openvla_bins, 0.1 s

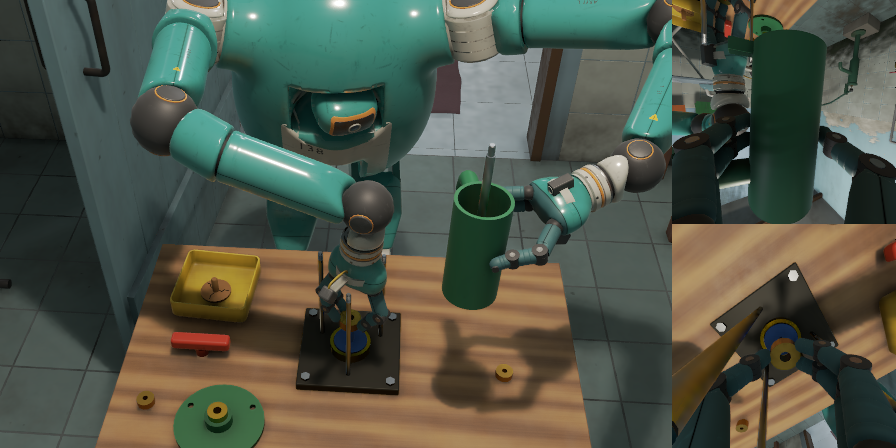R 23 141 1269, -8 69 71, -82 -45 35, 25, tips 0 -22 145, 12 20 146, -12 20 146. L 191 22 1072, -90 42 -14, 39 62 -68, 67, tips 0 43 145, 12 -40 146, -12 -42 147. Base. Camera 1049, -1 -74 -67

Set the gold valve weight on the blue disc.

128 129 129 128 128 128 19 128 128 128 128 128 128 128 128 128 128 128 128 128 128 128 105 128 128 128 128 128 128 128 128 128 128 128 128
